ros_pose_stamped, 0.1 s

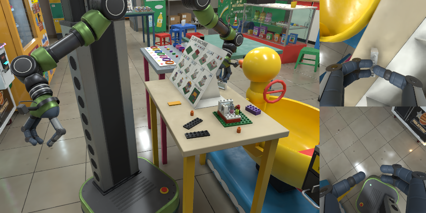R 188 -380 120, 24 -35 -91, -86 -51 -4, 30, tips 0 -24 130, 12 23 131, -12 23 131. L 166 584 42, 0 0 -100, -3 -100 0, 1, tips 0 9 127, 12 -9 129, -12 -9 129. Base. Camera 861 -494 542, -67 58 -46, 67 74 -3
right_pose: {position: {x: 0.1884, y: -0.3805, z: 0.1201}, orientation: {x: 0.846, y: -0.487, z: 0.197, w: 0.091}}
right_gripper: {position: 0.0296}
right_thumb: {thumb_x: 0.0000, thumb_y: -0.0236, thumb_z: 0.1298}
right_index: {index_x: 0.0115, index_y: 0.0232, index_z: 0.1310}
right_middle: {middle_x: -0.0115, middle_y: 0.0229, middle_z: 0.1310}
left_pose: {position: {x: 0.1660, y: 0.5842, z: 0.0419}, orientation: {x: -1.000, y: 0.014, z: 0.000, w: 0.000}}
left_gripper: {position: 0.0012}
left_thumb: {thumb_x: 0.0000, thumb_y: 0.0092, thumb_z: 0.1266}
left_index: {index_x: 0.0115, index_y: -0.0088, index_z: 0.1287}
left_middle: {middle_x: -0.0115, middle_y: -0.0094, middle_z: 0.1287}
base: {forward: 0.0000, left: 0.0000, turn_left: 0.000}

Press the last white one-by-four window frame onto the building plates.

right_pose: {position: {x: 0.1884, y: -0.3807, z: 0.1200}, orientation: {x: 0.846, y: -0.487, z: 0.197, w: 0.091}}
right_gripper: {position: 0.0301}
right_thumb: {thumb_x: 0.0000, thumb_y: -0.0237, thumb_z: 0.1298}
right_index: {index_x: 0.0115, index_y: 0.0233, index_z: 0.1309}
right_middle: {middle_x: -0.0115, middle_y: 0.0233, middle_z: 0.1313}
left_pose: {position: {x: 0.1659, y: 0.5836, z: 0.0410}, orientation: {x: -1.000, y: 0.014, z: 0.000, w: 0.000}}
left_gripper: {position: 0.0039}
left_thumb: {thumb_x: 0.0000, thumb_y: 0.0111, thumb_z: 0.1293}
left_index: {index_x: 0.0115, index_y: -0.0101, index_z: 0.1302}
left_middle: {middle_x: -0.0115, middle_y: -0.0105, middle_z: 0.1303}
